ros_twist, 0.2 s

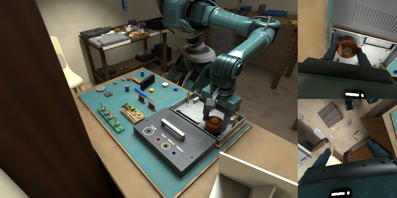R 357 -214 307, 0 0 -100, 0 100 0, 110. L 203 684 53, 1 0 -100, 41 -91 0, 60. Base. Camera 501 1058 477, -16 -80 -58, -97 24 -6

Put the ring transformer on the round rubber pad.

right_twist: {linear: {x: 0.000, y: 0.000, z: 0.000}, angular: {x: 0.00, y: 0.00, z: 0.00}}
right_gripper: {position: 0.110}
left_twist: {linear: {x: 0.001, y: -0.004, z: -0.041}, angular: {x: 0.00, y: 0.00, z: 0.00}}
left_gripper: {position: 0.048}
cmd_vel: {linear: {x: 0.000, y: 0.000}, angular: {z: 0.00}}
